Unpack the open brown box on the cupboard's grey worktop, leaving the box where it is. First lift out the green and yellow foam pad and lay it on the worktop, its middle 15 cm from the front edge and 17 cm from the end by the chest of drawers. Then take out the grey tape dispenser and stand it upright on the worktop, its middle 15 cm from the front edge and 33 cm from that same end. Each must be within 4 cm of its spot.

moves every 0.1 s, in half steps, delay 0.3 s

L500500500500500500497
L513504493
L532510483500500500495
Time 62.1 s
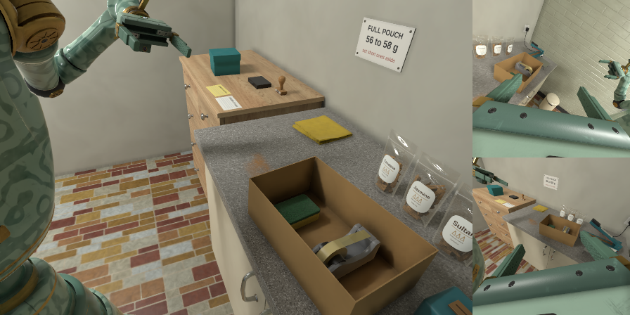C535 R451537276562532571578467447110e374575223 L461538401558522422426473438110e369565432

L557518472
L579526461
L590532456
L592536453500498500496
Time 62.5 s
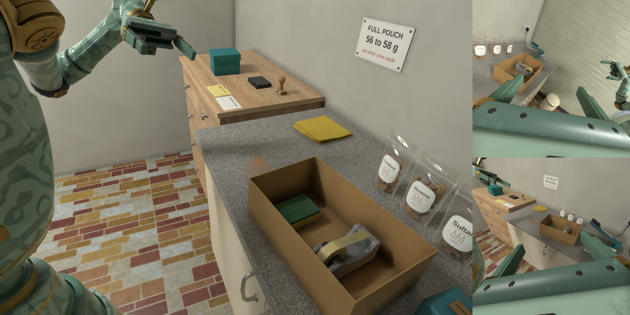C535 R450537276562532571578467447110e374575223 L466539398558522422426473438105e372565433

L589538451
L585538453
L572534460503496504500
L558530470507490508495
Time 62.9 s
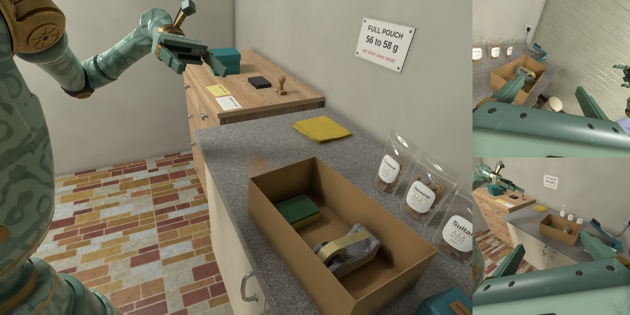C535 R451537276562532571578467447110e374575223 L485547389558522421426473438101e387568438

L544526479510482515500
L538524485513474521500
L535524487514472524500
L535524487514472524496
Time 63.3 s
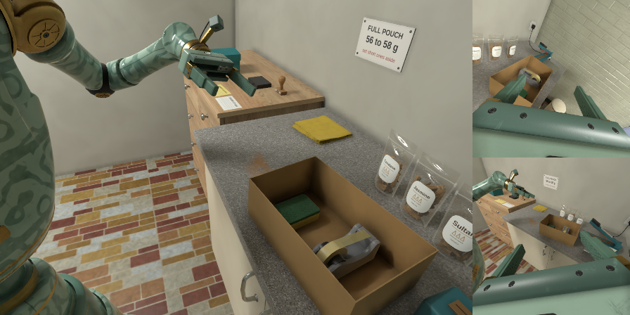C535 R451537276562532571578467447110e374575223 L500554381560527425430472434096e402568441

L533526486514472524500
L533526486512472523500
L531526485512472523500
L531524485515472522496
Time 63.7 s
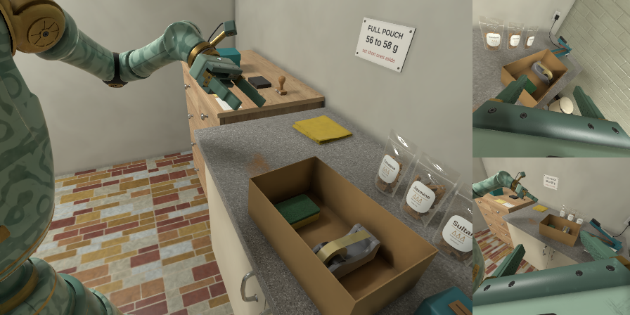C535 R451537276562532571578467447110e374575223 L507559377567545441450469419092e412563446

L528526486515472522500
L527526485514472524500e591442493
L527526485512472523500e588448482
L525526488512474523500e579468468
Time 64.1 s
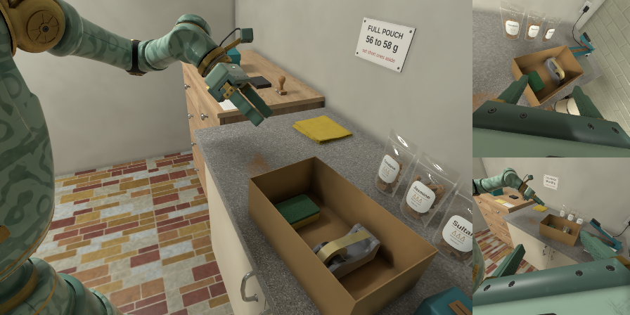C535 R451537276562532571578467447110e374575223 L514565374568561461473471408088e428555447

L521526487512476523496e572488457
L517526482512478520500e570480456
L517526482512478520500e567466457
L517526482512476523500e567460453
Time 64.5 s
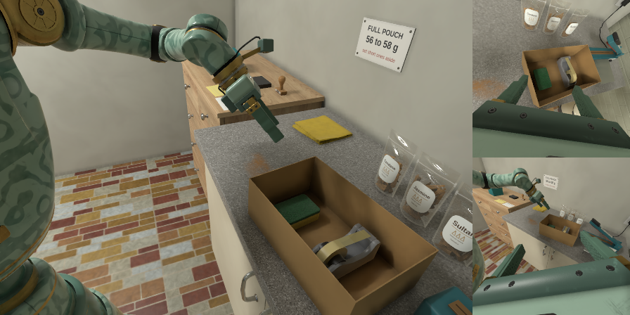C535 R451537276562532571578467447110e374575223 L520571371563576481497478402084e447545443

L517528482514474524500e565468445
L515530481514474524500e557482438
L515530481512474523497e550490434
L512528482513474521497e546492434
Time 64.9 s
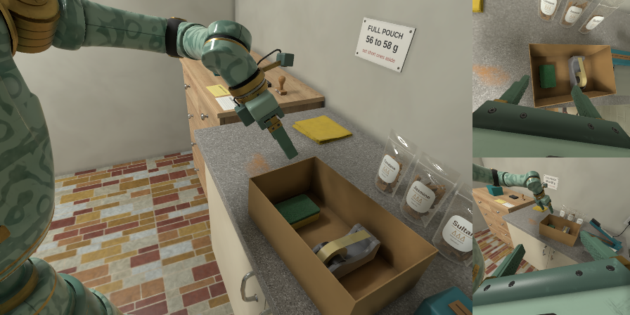C535 R451537276562532571578467447110e374575223 L524578368551586500519488402084e462539433

L508530482513474521500e542490432
L508528482513476521500e536486435
L506522485511480517500e527488444
L502512492506490510500e513496468
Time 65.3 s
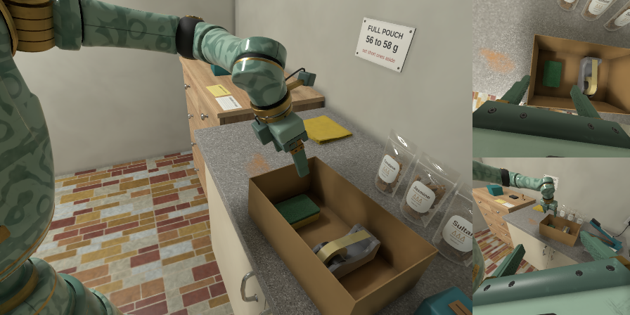C535 R451537276562532571578467447110e374575223 L528585364534592518539503408081e473536419

Le504496493
hold
hold
L505518503497500496500
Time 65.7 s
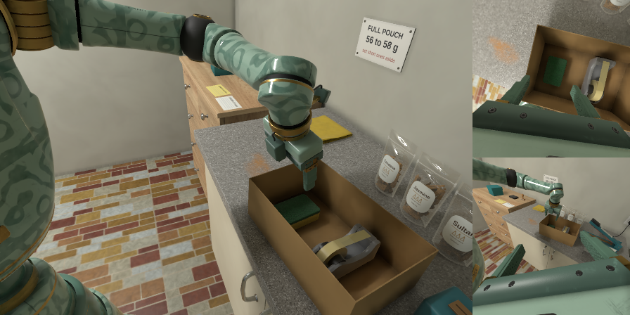C535 R451537276562532571578467447110e374575223 L529589361521594527548514414081e479534408

L512540507496500495500e495512504
L518562508495502493500e495510504
L523578508494504490500e497512501
L520590509495504493500e498516495
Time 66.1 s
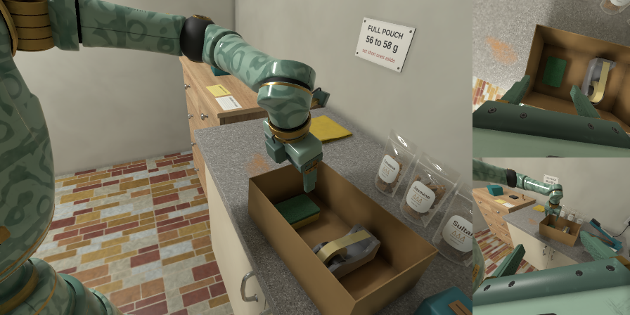C535 R451537276562532571578467447110e374575223 L529592362522594526548512413081e479534408

L517588507496502495500e498526487
L512572507
L507556504
L504540502
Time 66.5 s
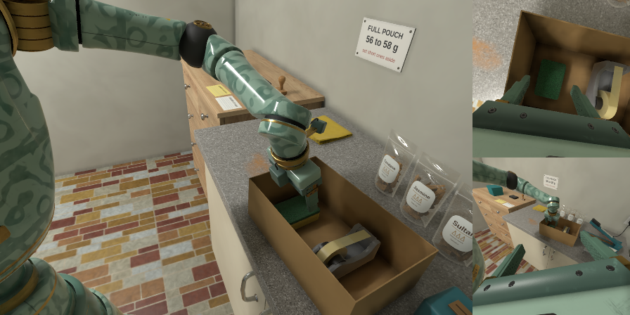C535 R451537276562532571578467447110e374575223 L534609364527594522547507412081e478537408

L502526501
L500514500
L500504500
hold
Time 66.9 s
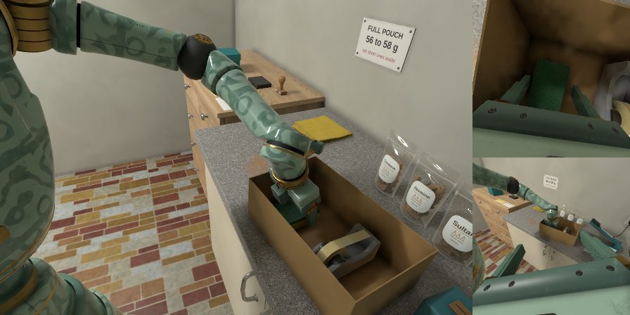C535 R451537276562532571578467447110e374575223 L536620364528594521547506412081e477543405

L499498502500500500461
hold
L498500499
hold
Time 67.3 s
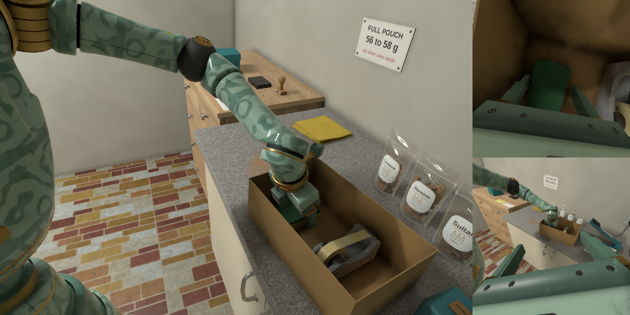C535 R451537276562532571578467447110e374575223 L536621364528594521547506412078e477544404

hold
L499502502
hold
hold
L500480500
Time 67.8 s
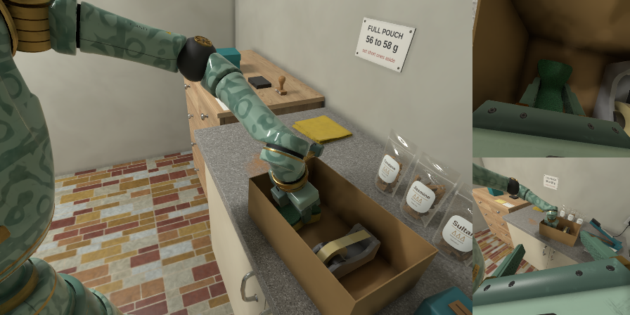C535 R451537276562532571578467447110e374575223 L536621364528594521547506412043e477544404

L500456500
L500428500
L499410502
L498402504
L498408504
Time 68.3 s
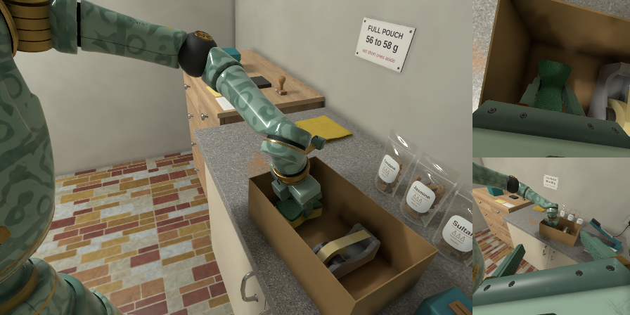C535 R451537276562532571578467447110e374575223 L536615365528594521547506412043e477542406

L498428508
L497452514
L497476510
hold
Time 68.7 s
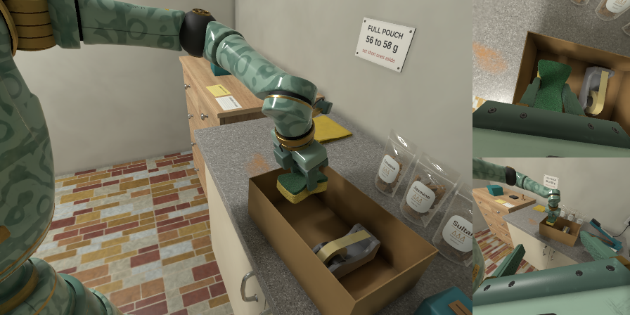C535 R451537276562532571578467447110e374575223 L536595365529594521547505412043e478532411

hold
hold
L494480515
L488464534
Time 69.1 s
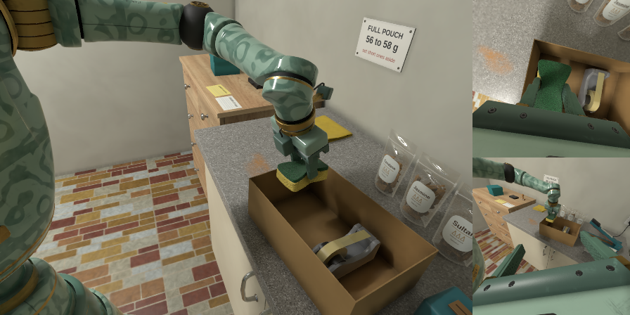C535 R451537276562532571578467447110e374575223 L535591367528594521547506412043e478529413

L478468565500502500500
L470482591500504500500
L468502603500506500500
L466518602500506500500
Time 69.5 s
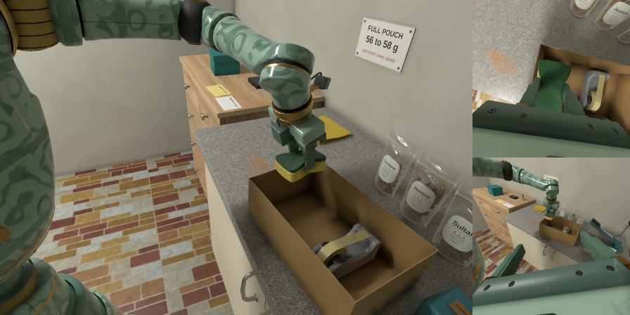C535 R451537276562532571578467447110e374575223 L534586372528593521547506412043e476527416

L467528601500506500500
L467532601501506503500
L467534601502508501500
L467536601500506500500
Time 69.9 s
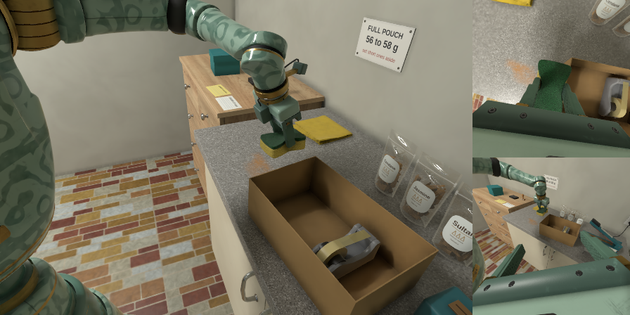C535 R451537276562532571578467447110e374575223 L527588394530593520543505410043e465524434

L465536600500506500500
L468536599500506500500
L469540597500506500500
L467546596500506500500
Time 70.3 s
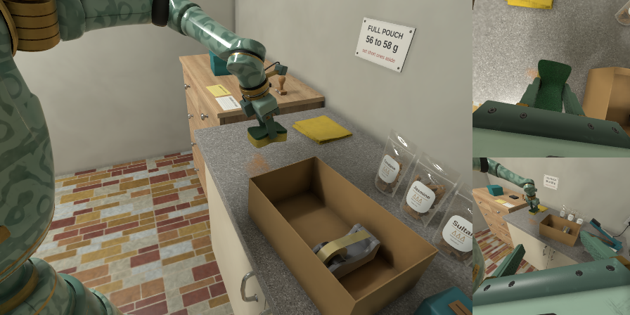C535 R451537276562532571578467447110e374575223 L520596415530593519539506408043e451522446

L469554590500506500500
L473562581
L483562555500502500500
L492558527
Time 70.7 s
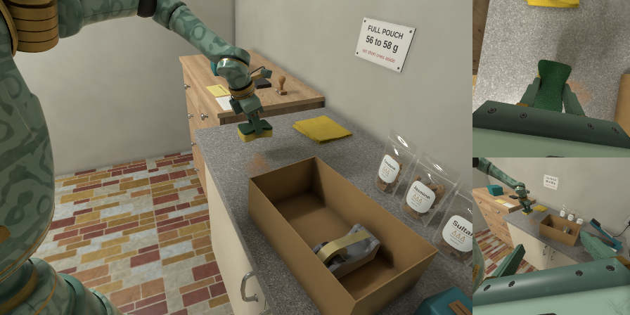C535 R451537276562532571578467447110e374575223 L513605436531593517534506406043e440518453

L496544507
L498528499
L500512500
L500504500500500500540
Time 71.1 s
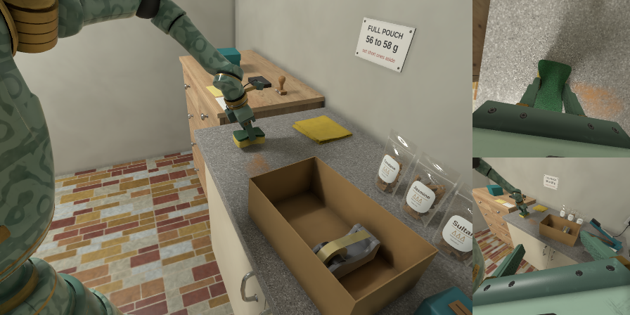C535 R451537276562532571578467447110e374575223 L510618447531594517533506406043e440519453

L498500499500500500540
L498498499500500500527
L500498500
hold
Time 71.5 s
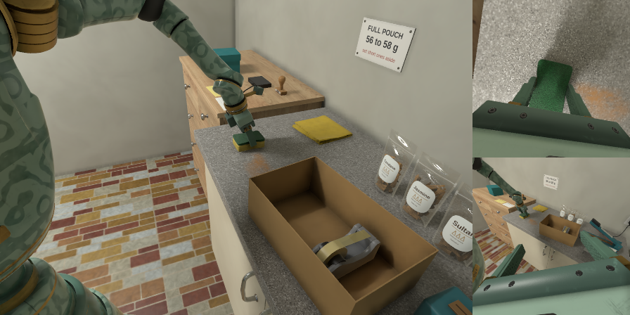C535 R451537276562532571578467447110e374575223 L510621447531594517533506406073e442520452

hold
hold
L498476499
L499452497
L505432482
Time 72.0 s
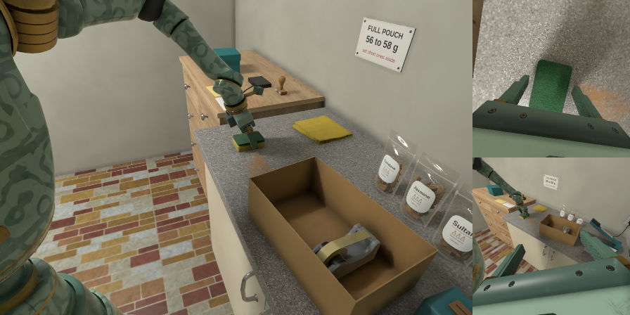C535 R451537276562532571578467447110e374575223 L510621446531594517533506406085e442520452

L513422464
L520430440
L526446420500498500500
L531460410498498499500
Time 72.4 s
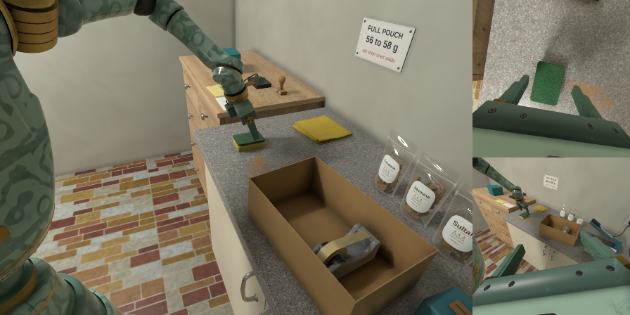C535 R451537276562532571578467447110e374575223 L511610444531593517533506406085e438517453

L533466404498496499500
L533470404498496499500
L531474403498498499500
L531476403498498499500e557518463
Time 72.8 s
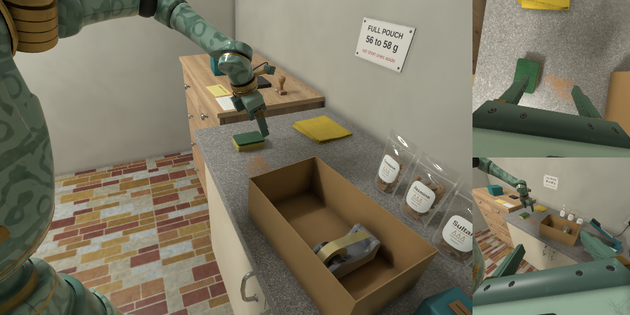C535 R451537276562532571578467447110e374575223 L516599427531593517534505406085e441518452

L532476401498496499500e563516452
L533476404e564512446
L531480403498498499500
L533480404
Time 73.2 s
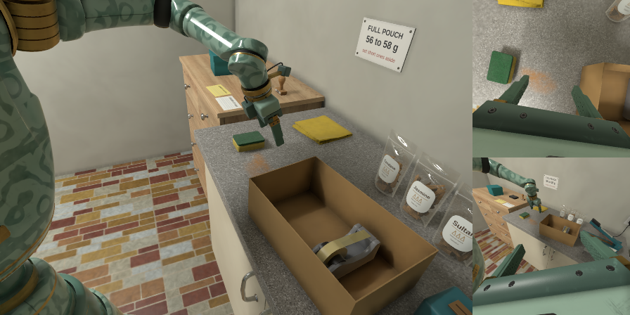C535 R451537276562532571578467447110e374575223 L523593406532593516536504407085e453523445

L531484403498498499500
L532488401498496499500
L532490401499496497500
L532494401499498497500
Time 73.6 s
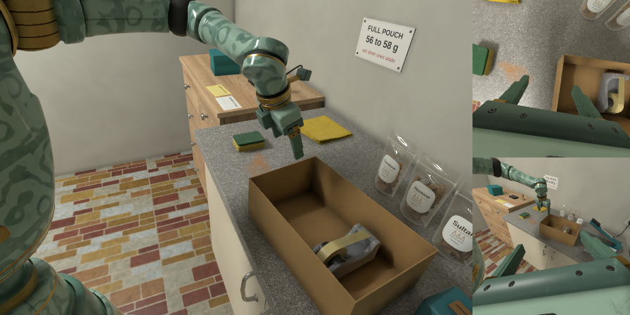C535 R451537276562532571578467447110e374575223 L530589385532594516538503408085e466525432

L532500401498498499500
L532502401496496498500
L530506400
L530510405499498497500e523496401
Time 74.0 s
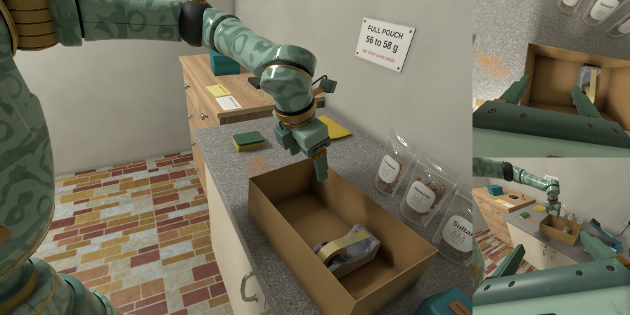C535 R451537276562532571578467447110e374575223 L537587363532593516540502409085e477527415

L529510411
L523508430
L514510453498500499500
L508506477
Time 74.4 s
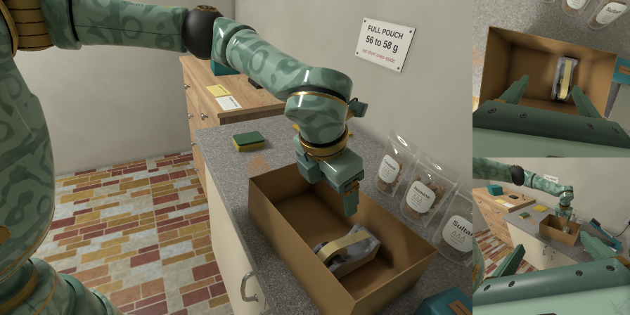C535 R451537276562532571578467447110e374575223 L544589342532593516543501410085e484528393

hold
hold
hold
L503518504
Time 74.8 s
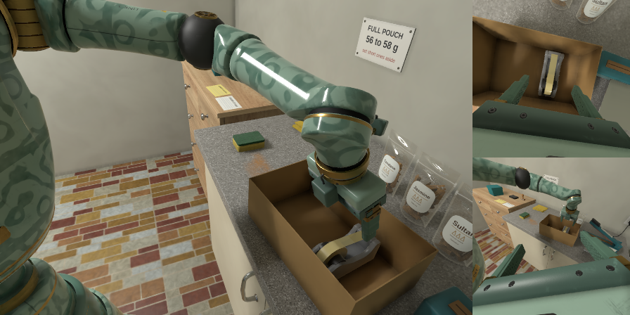C535 R451537276562532571578467447110e374576223 L547591333532593516543500410085e484529380

L507540504500498500500
L509562505500496500500
L511578506501494498500
L512586507
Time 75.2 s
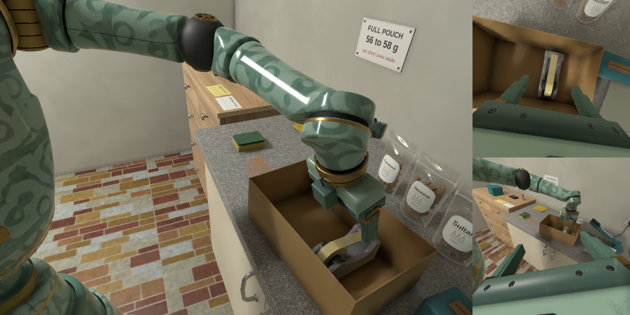C535 R451537276562532571578467447110e374576223 L548594333532593516543500410085e484530380

L511584506
L508570507
L506552506
L505536503
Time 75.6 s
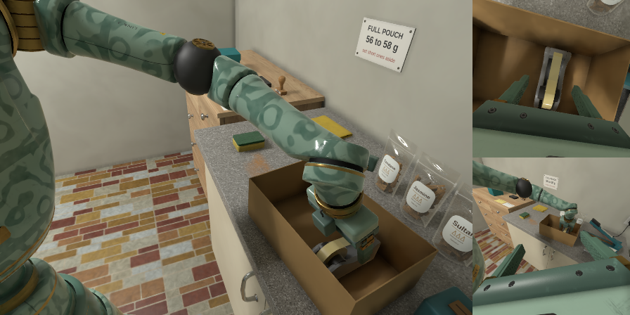C535 R451537276562532571578467447110e374576223 L550611334532593517546501411085e482539373

L502526501
L500514500
hold
hold
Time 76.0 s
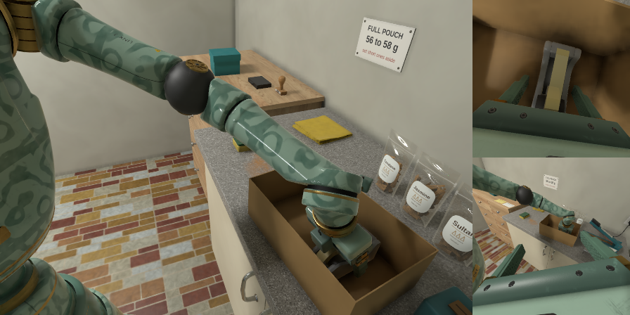C535 R451537276562532571578467447110e374576223 L552621335532593517546500411085e479545366

L500498500500500500460
L500498500500500500460
L498500499498500499460
L500500500498500499490
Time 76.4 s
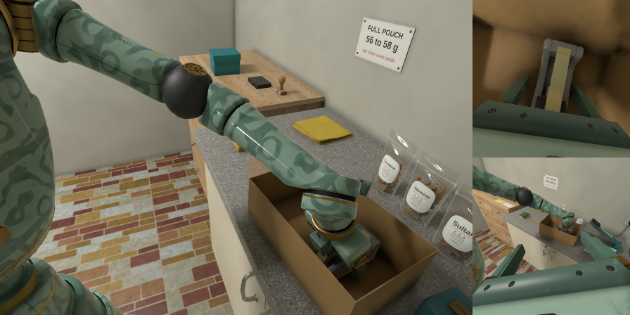C535 R451537276562532571578467447110e374576223 L552623335532593517546500411085e478547365

L500500500500500500490
L500500500500500500490
hold
hold
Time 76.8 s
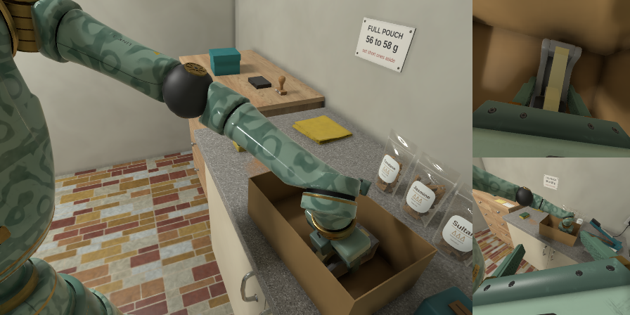C535 R451537276562532571578467447110e374576223 L552622335533593517546500411058e478547365

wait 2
L500478500
L500454500
L502422501
L497400501
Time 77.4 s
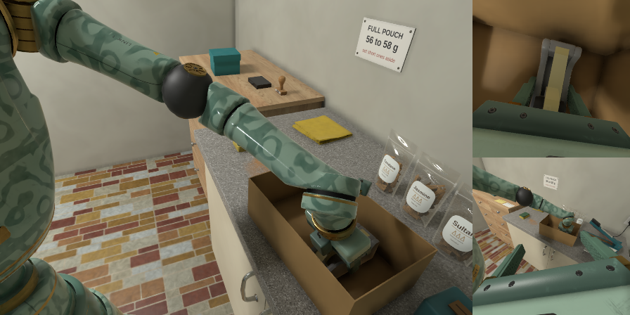C535 R451537276562532571578467447110e374576223 L551622335532593517546500411058e478547365

L497392501
L498400504
L498422508
L495446513
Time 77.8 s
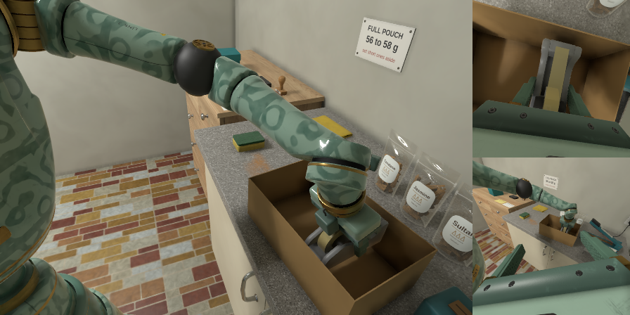C535 R451537276562532571578467447110e374576223 L551606335533593517546500411058e482539373

L497470510
R497498501 L498486504
hold
L498494499
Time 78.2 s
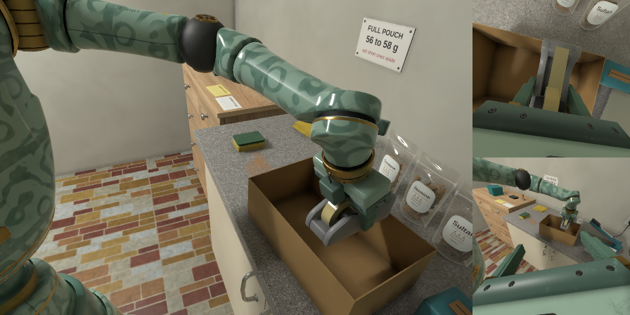C535 R451537276562532571578467447110e374576223 L551593337532593517546500411058e484530380

hold
hold
L497492501
L497492501
hold
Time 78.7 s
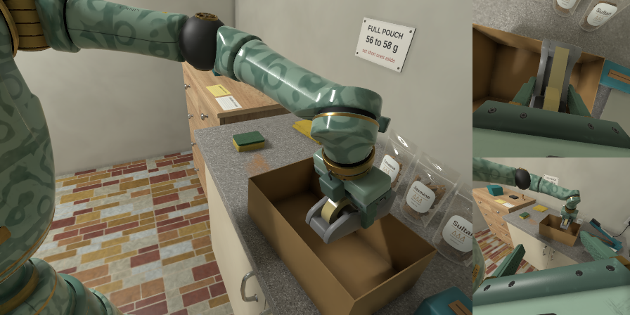C535 R451537276562532571578467447110e374575223 L551592337532593517546500411058e484530380

hold
L491482516
L485470535
L475468562
L468476583500502500500
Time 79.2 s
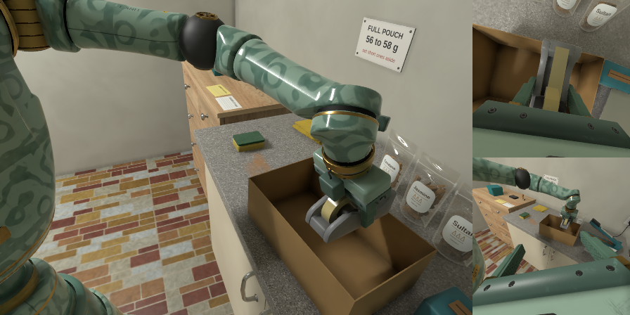C535 R451537276562532571578467447110e374575223 L551592337532593517546500411058e484529381

L463486596500504500500
L462494598500504500500
L460496597502504501500
L460496597502506501500
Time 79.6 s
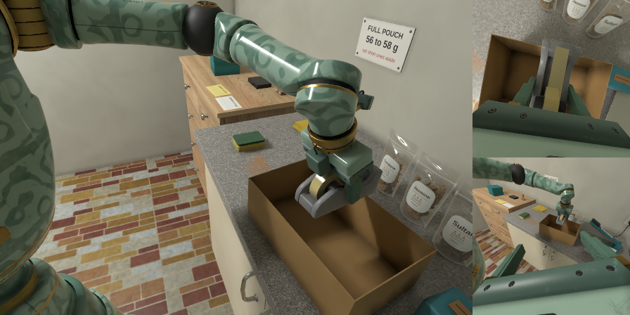C535 R451537276562532571578467447110e374575223 L546587349533593516545500411058e483526396

L460498597500506500500
L462500598499504502500
L463508596499504502500
L462518593500506500500
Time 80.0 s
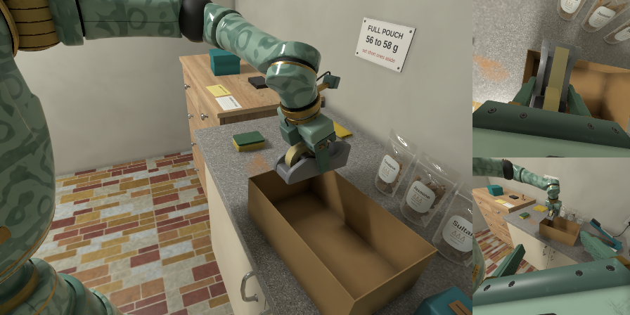C535 R451537276562532571578467447110e374576223 L539587370534593515541500409058e476525418

L463532587502506501500
L467546580502504501500
L472564567502504501500
L477576554500504500500
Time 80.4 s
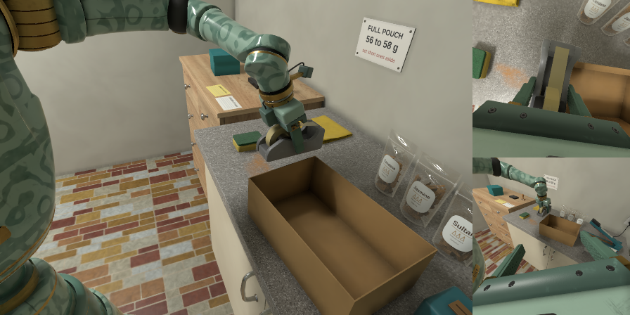C535 R451537276562532571578467447110e374576223 L531589391534593513537499407058e464524435

L484584537
L487586523500502500500
L492572510
L496552503
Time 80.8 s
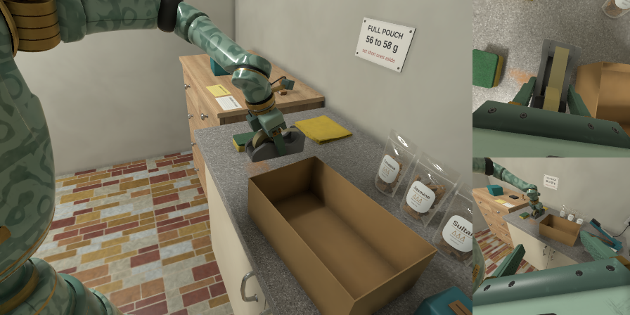C535 R451537276562532571578467447110e374575223 L525603406534593512534500406058e456525442

L498534499
L498522499
L498508499
hold
